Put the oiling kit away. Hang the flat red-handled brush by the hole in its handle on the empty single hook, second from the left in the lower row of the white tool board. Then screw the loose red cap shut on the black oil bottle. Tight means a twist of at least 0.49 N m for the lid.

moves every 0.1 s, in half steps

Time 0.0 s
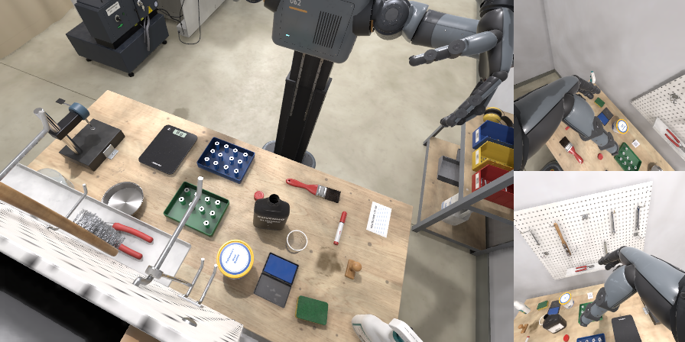C561 R435565413547568444425497433096t517487622i529606624m506607625r482607621e431612503 L574574331423561481451461578096t517513622i529394624m506393625r482393621e659596396

hold
E498491
E495473
E491456
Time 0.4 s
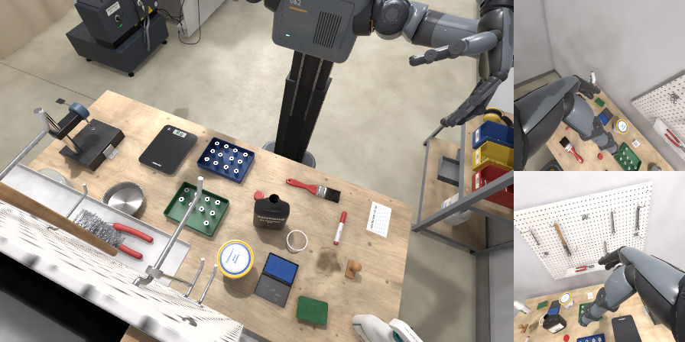C561 R435565413547568444425497433096t517487622i529606624m506607625r482607621e431612503 L575574331423561481451461578096t517513622i529394624m506393625r482393621e659596397

E491454
hold
hold
hold
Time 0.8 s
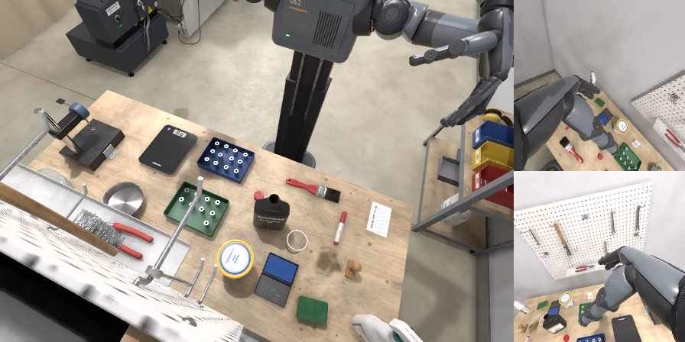C561 R435565413547568444425497433096t517487622i529606624m506607625r482607621e431612503 L575574331423561481451461578096t517513622i529394624m506393625r482393621e659596397

L500500500
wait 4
Rm500487500r500495501
Rm500461491r502473499
Ri500499500m500443469r505441478
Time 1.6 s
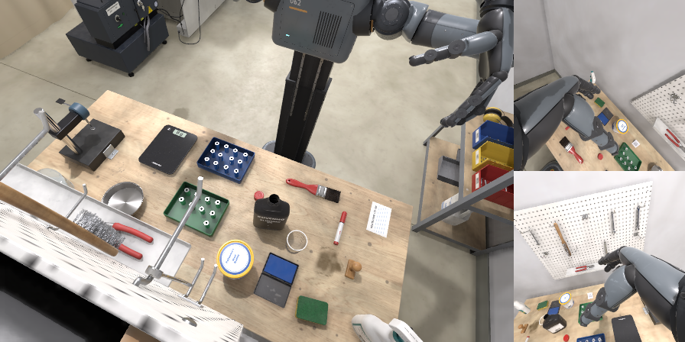C561 R435565413547568444425497433095t517487622i529606624m506592624r483599622e431613503 L574574331423561481451461578096t517513622i529394624m506393625r482393621e659596397

Rm500452455r504440453
Rm500475460r502463448
Rm500493478
Rr500499490
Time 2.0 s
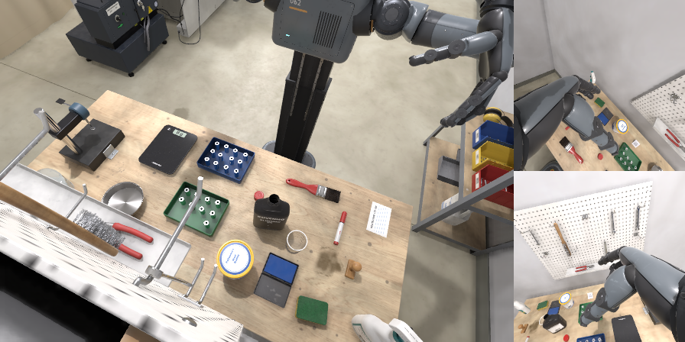C561 R435565413547568444425497433071t517487622i529605624m506545577r487540570e431613503 L574574331423561481451461578096t517513622i529394624m506393625r482393621e659596397

Rm500499498r500500496
R504504493501500502500t500504501i499491501r500500498
R513514473500500506500t500510502i499490502m500500499
R522524449497502511500t500511501i499491501
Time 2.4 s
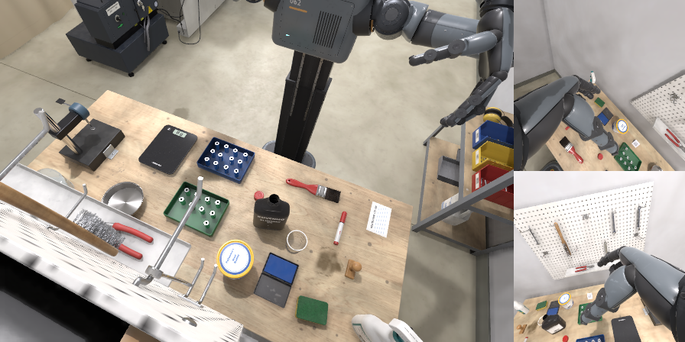C561 R436567411546569444426496433063t517491623i528598625m506544575r487540567e431612503 L574574332423561481451461578096t517513622i529394623m506393625r482393621e659596397

R532534427496502516500i499494500
R539542415498502520500t500505500
R542544412498502520500t500503500
R543542416496502520500t500514501i499488501m500500498r500500498
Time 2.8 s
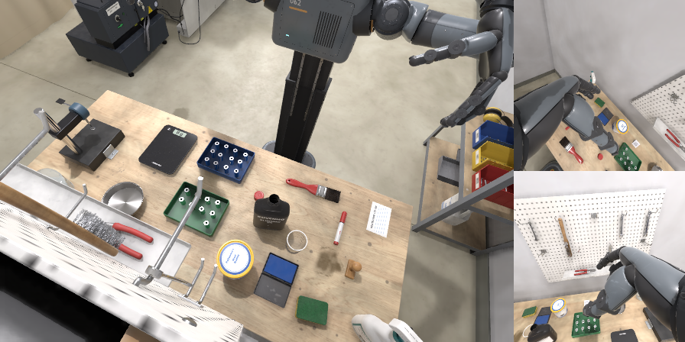C561 R443575394536574443426485435051t517500623i528592625m506544575r487540567e430606504 L574574331423561481451461578096t517513622i529394624m506393625r482393621e659596397

R547538421495502518500t500502500i500499500m500499500r500499500
R549536429495502518500r500500501e507426496
R545532436495502518500m500500501r500500501e498460465
R542530439494502516500e484512434
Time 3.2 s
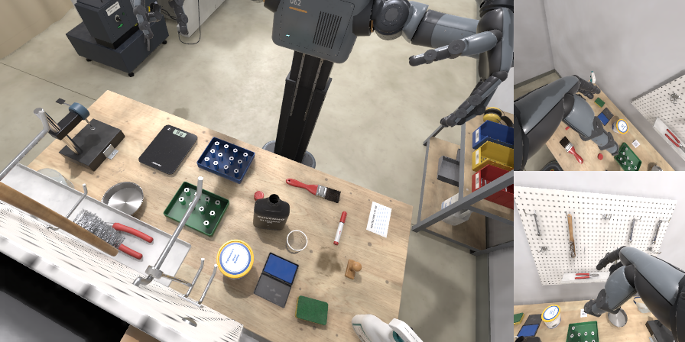C561 R452583379524577441428474436047t517503624i528590625m506543575r487540567e431594501 L575574332423561481451461578096t517513622i529394624m506393625r482393621e659596397

R547530435494502516500
R553536427497502518500
R563536425496502520500
R570534429496502520500
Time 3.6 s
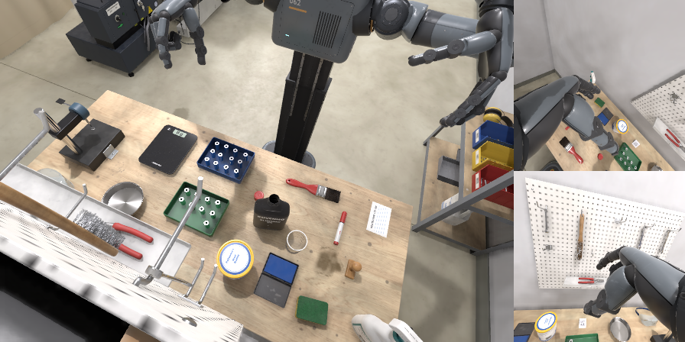C561 R463590363513578439431463438048t517502623i528591625m506544575r487540567e429602478 L574574331423561481451461578096t517513622i529394623m506393625r482393621e659596397

R575532436496502522500
R578534439496502522500
R577536445499500519500e534508404
R578538453501500518500
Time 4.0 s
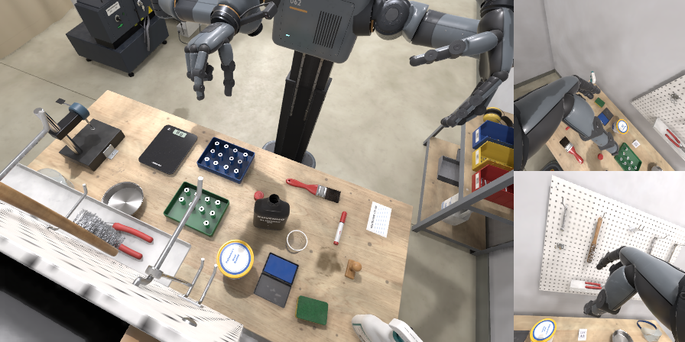C561 R479598350500579438437452439048t517502623i528591625m506544575r487540567e434606455 L575574331423561481451461578096t517513622i529394624m506393625r482393621e659596397

R576538462503500518500
R581542469507500517500
R580542476508500514500e547500434
R582544481510500514500e548490439
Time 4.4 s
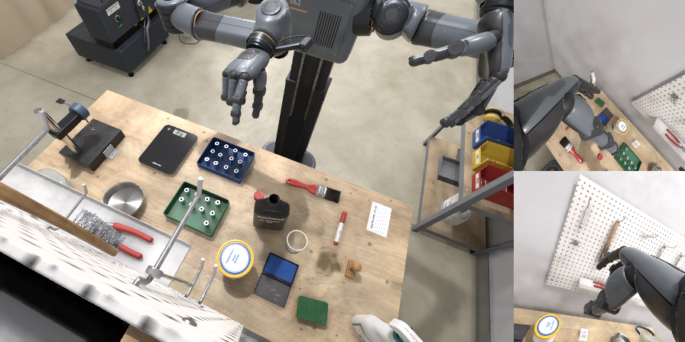C561 R496607343490581442444447437048t517502623i528591625m506544575r487540567e444607439 L574574331423561481451461578096t517513622i529394624m506393625r482393621e659596397

R580548488512500513500e550486445
R580550495514498512500e553490446
R580554501517498509500
R578556508521498508500
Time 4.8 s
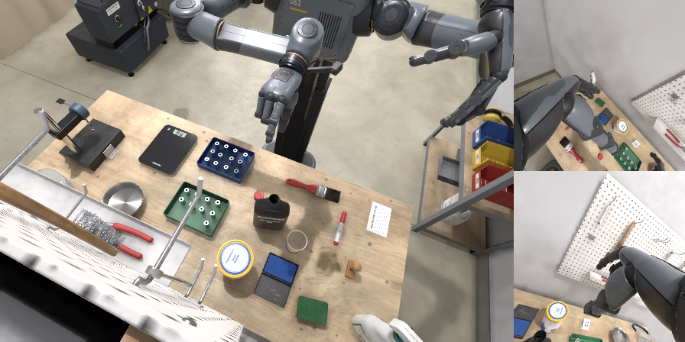C561 R513618342482585451449449431048t517502623i528591625m506544575r487540567e456606428 L575574331423561481451461578096t517513622i529394624m506393625r482393621e659596397

R579556514521498508500
R579558520523498506500
R578562524525500505500e565512466
R577562527527500506500e568512469
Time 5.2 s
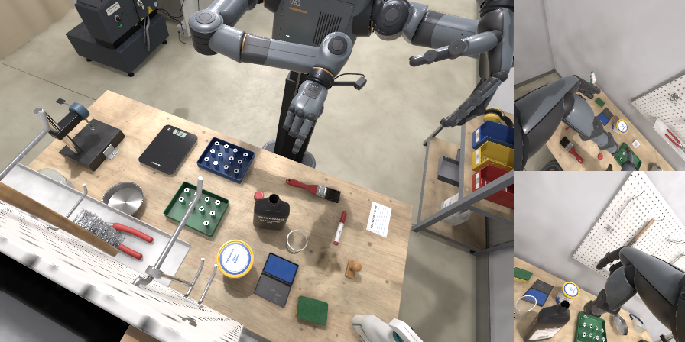C561 R529631346478591466452459423048t517502623i528591625m506544575r487540567e469608419 L575574331423561481451461578096t517513622i529394624m506393625r482393621e659596397

R580562528527498506500e571514472
R580564528526498505500e572514476
R580564528526498505500e573492478
R578562529526498505500e575468479
